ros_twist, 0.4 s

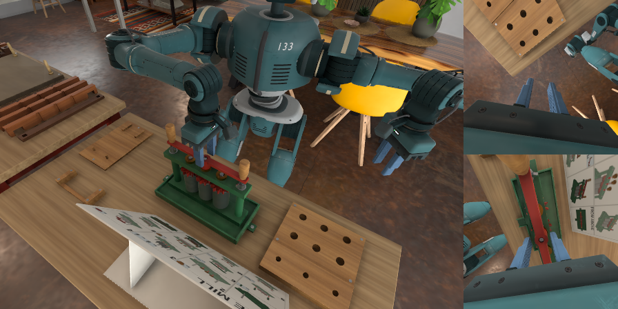R 452 -31 1008, 1 0 -100, 99 -17 1, 38. L 312 387 1030, 1 0 -100, -85 -52 -1, 30. Base. Camera 846 181 1475, -66 -24 -72, -38 92 5

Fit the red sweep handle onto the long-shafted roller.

right_twist: {linear: {x: -0.025, y: -0.018, z: 0.073}, angular: {x: 0.00, y: 0.00, z: 0.00}}
right_gripper: {position: 0.038}
left_twist: {linear: {x: 0.000, y: 0.000, z: 0.000}, angular: {x: 0.00, y: 0.00, z: 0.00}}
left_gripper: {position: 0.030}
cmd_vel: {linear: {x: 0.000, y: 0.000}, angular: {z: 0.000}}
